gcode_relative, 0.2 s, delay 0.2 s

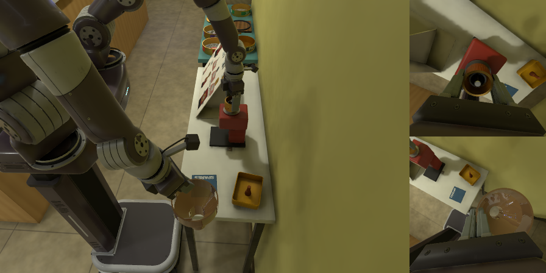R 359 -237 351, 36 27 -90, 58 -81 -1, 6. L 492 239 205, 0 0 -100, 31 -95 0, 59. Base. Camera 428 -558 862, -4 68 -73, 100 4 -3

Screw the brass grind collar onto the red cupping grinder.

T1 G91 G1 X0.0 Y0.0 Z0.0 A0.0 B0.0 C0.0 S0.0
T2 G91 G1 X0.0 Y0.0 Z0.0 A0.0 B0.0 C0.3 S73.7
